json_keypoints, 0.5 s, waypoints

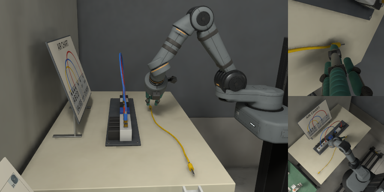R 512 -214 61, -2 -70 -71, 85 -38 35, 30. Camera 680 992 442, -10 -95 -28, -99 10 3
{"arm": {"points": [514.7, -129.5, 146.4, 490.6, -204.4, 52.4, 533.4, -223.5, 70.0]}}

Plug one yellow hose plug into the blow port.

{"arm": {"points": [514.3, -183.8, 105.0, 489.6, -259.2, 11.6, 532.4, -278.2, 29.1]}}
